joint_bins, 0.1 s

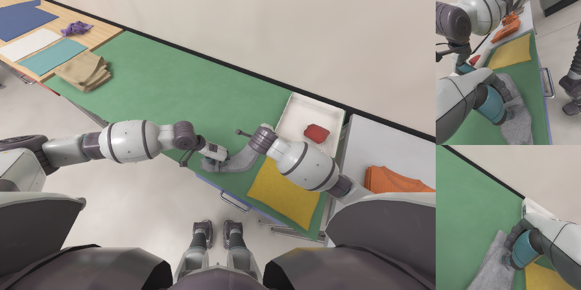R joints 22 44 -47 126 -1 -97 87, 483 -214 827, 3 -2 -100, 82 -57 3, 16, tips 21 39 153, 30 76 154, 6 76 154. L joints 56 48 -86 124 61 -46 -19, 363 4 828, -1 -2 -100, 2 100 -2, 17, tips 21 -39 153, 30 -77 154, 6 -77 155. Torso joints 554. Base. Head 0 63. Camera 111 0 1514, 45 0 -89, 0 -100 0

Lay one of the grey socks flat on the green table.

128 128 128 128 128 128 128 56 128 127 128 128 128 128 128 128 128 128 129 128 128 129 128 127 50 128 128 128 128 128 128 128 128 128 128 128 128 128 128 128
